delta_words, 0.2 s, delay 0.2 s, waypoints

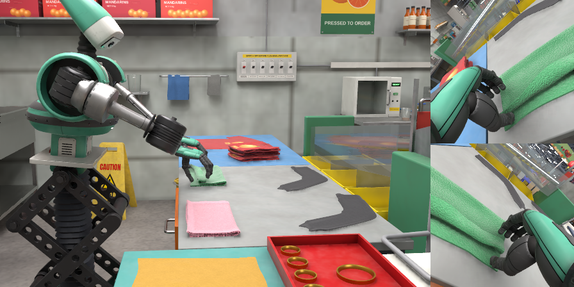R -59 406 1632, 25 97 2, 96 -25 10, 45, tips 15 16 124, 21 76 125, 4 76 125, -13 75 122, -28 79 110. L -84 408 1864, 24 97 1, -96 24 -11, 47, tips 15 -16 124, 21 -78 125, 4 -78 125, -12 -75 122, -28 -79 109. Base. Camera 1240, 0 17 99, 100 0 0

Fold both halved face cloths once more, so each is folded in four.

R left 15 up 8 tipnear 1 tipleft 3 open 2t500501500i500502500m500501500r500502500l500501500 L left 11 up 8 tipleft 3 open 1t500501500i500499500m500500500r500496500l500499500 B499499500
